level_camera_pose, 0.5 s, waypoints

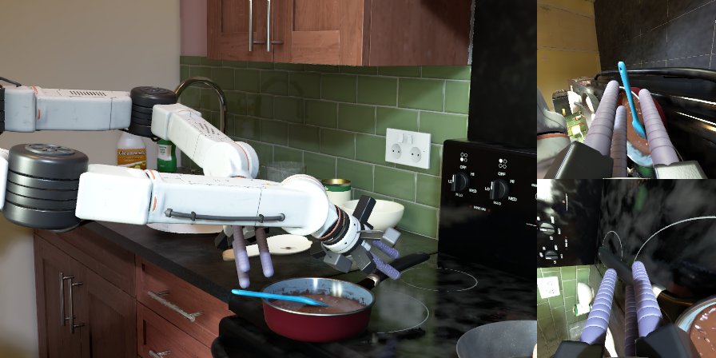R 217 382 1256, 67 56 49, 31 39 -87, 29. L -23 365 1155, 18 60 -78, -51 73 45, 36. Camera 454, 0 18 98, 100 -1 0
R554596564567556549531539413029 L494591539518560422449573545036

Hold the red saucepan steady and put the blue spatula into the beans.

R551591562567556549531539413048 L482579557531558425451577540036
